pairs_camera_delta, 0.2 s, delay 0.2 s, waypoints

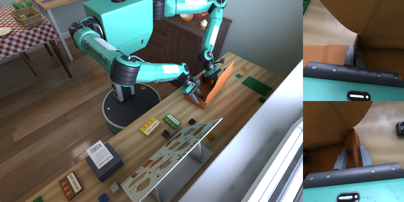R 277 -10 977, 59 73 36, -64 68 -35, 32. L 432 -100 1080, 49 85 19, -74 53 -42, 2. Base. Camera 804, -2 -64 -77

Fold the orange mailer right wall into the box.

R: position x=-3 y=+6 z=+0 rotation rx=-8.1 ry=-5.5 rz=+4.6 grip=-20 | L: position x=+1 y=+4 z=+4 rotation rx=-0.3 ry=+0.3 rz=-0.1 grip=-2 | base forward=+0 left=+0 turn_left=+0.0
